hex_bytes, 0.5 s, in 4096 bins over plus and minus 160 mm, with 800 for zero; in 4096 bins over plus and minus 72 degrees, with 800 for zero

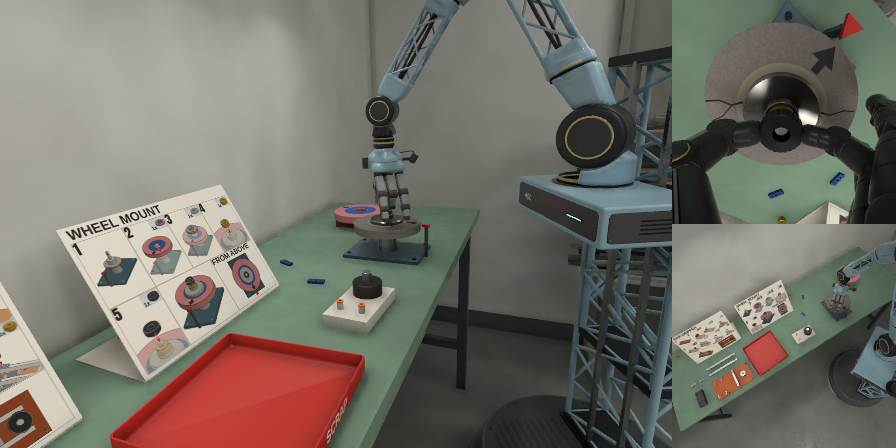R 131 294 1199, 1 100 0, 17 0 -99, 36, tips 0 -33 158, 30 94 177, 0 26 159, -30 94 177. Camera 439, -2 27 96, 100 6 0

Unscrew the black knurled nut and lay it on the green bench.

81E7EE7FC7FB804241DD5800800800800800800800800800800800800
